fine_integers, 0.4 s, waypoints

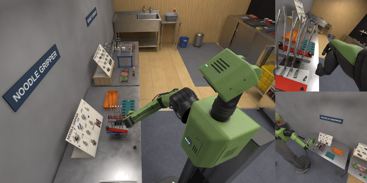R 227 -554 988, -1 -28 -96, -56 -79 24, 20, tips 17 22 107, 17 72 108, 7 43 74, -10 41 66. Base. Camera 437 226 1973, -26 -71 -65, -93 36 -2
22653,-55418,98760,27337,-8424,1051,2043,1718,2191,10676,1690,7172,10777,664,4295,7373,-988,4052,6578,0,0,0

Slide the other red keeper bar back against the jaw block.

26808,-47964,94031,29690,-8327,2621,2055,1710,2174,10678,1708,7208,10771,662,4296,7383,-986,4051,6588,-1,0,1
